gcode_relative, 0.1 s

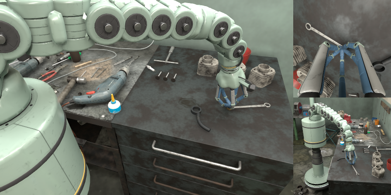R 512 -536 21, 18 -20 -96, 12 98 -18, 0, tips 0 -7 192, 8 -2 192, 5 7 192, -2 3 192, -9 -3 192. Camera -173 -436 598, 71 28 -65, 32 -95 -5

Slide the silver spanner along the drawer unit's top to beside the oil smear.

G91 G1 X7.8 Y13.1 Z0.3 A0.0 B0.0 C0.0 S0.0
